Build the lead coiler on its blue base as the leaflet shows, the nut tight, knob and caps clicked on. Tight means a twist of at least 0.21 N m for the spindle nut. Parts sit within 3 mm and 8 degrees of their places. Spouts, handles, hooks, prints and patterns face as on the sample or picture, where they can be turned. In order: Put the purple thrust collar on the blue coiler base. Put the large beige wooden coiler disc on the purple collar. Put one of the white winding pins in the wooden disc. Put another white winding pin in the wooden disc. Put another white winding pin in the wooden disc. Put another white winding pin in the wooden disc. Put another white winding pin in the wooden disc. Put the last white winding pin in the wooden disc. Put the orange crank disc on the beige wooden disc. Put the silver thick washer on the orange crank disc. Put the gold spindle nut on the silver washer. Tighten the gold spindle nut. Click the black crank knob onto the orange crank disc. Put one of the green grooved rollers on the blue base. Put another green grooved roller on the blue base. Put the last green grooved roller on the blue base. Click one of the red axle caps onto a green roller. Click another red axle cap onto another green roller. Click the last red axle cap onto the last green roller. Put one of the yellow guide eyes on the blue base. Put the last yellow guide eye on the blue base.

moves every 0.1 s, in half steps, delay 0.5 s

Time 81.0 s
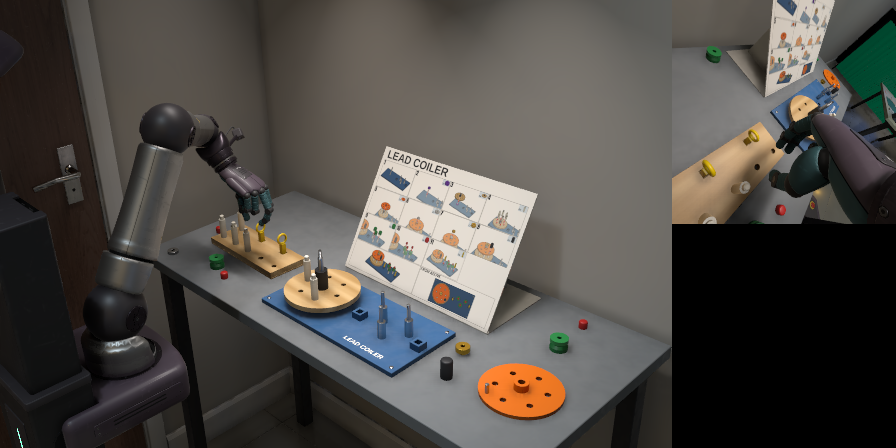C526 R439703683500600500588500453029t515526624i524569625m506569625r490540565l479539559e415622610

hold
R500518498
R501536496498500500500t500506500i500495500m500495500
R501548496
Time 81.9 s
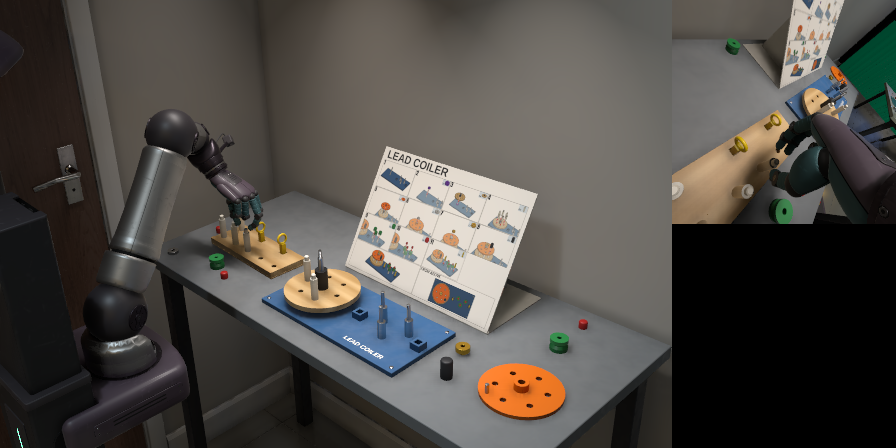C526 R436711687500600500589500454021t515529625i524565625m506565625r490540566l479539560e415626615

Rt499500500i500495500m501500500
Rt499503499i500498500m500499499
Rt500508497i499498499m500497498r500500499l500500499
Rt501513496i499497498m500494498r500500497l500500498
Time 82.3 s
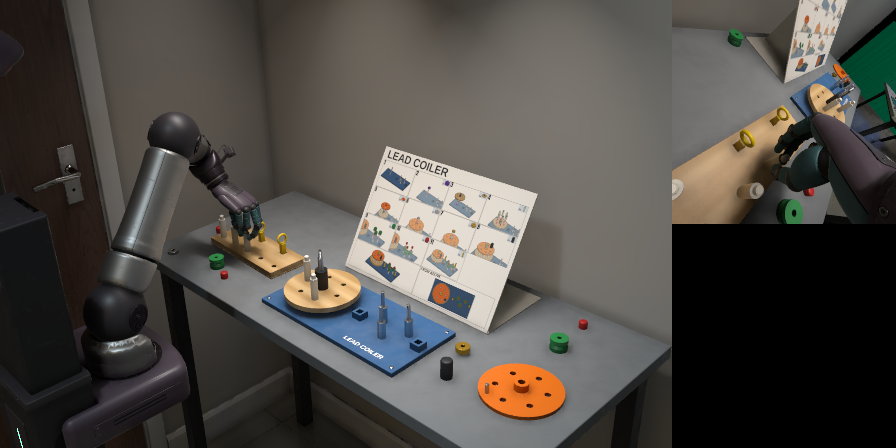C526 R435715687500600500589500454012t515534625i524560626m506560625r490540566l479539560e416627617

Rt501511497l501500497
Rr500500497
Rr500500497l501501497
hold
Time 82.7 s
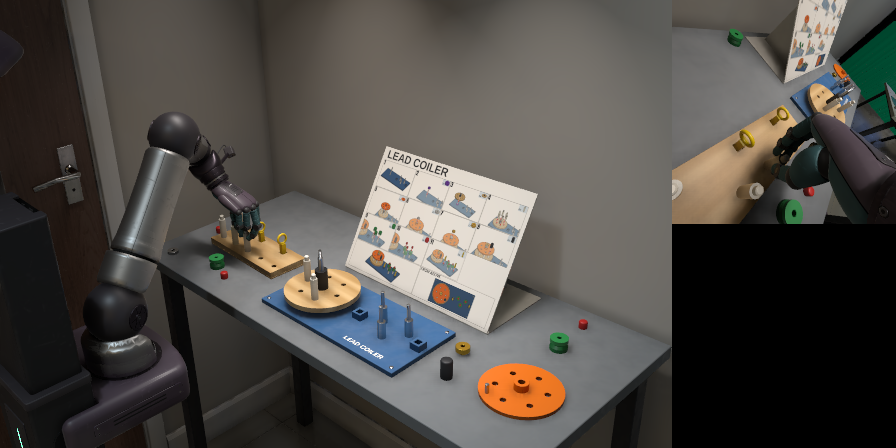C526 R436715687500600500589500454009t515534625i524557626m506560626r490540566l479539560e416627617

R500490498t501510497r500500497l501501498
R500476498m499494497r500500497l500500498
R501466496500506500500i499496499l500500498
R502464492500514500500r500501497l500500498
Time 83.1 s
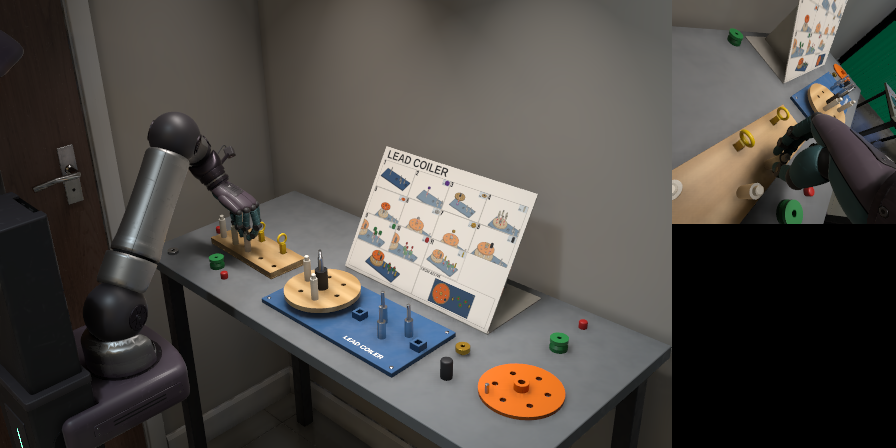C526 R436715687500600500589500454008t515535625i524557625m507560626r490540563l479539557e416627617

R508468481500526500500t501510497l500501498
R518470467502536500500e508496492
R529472445500542500500e513490478
R542472424500546500500r500501499l500501499e517480463
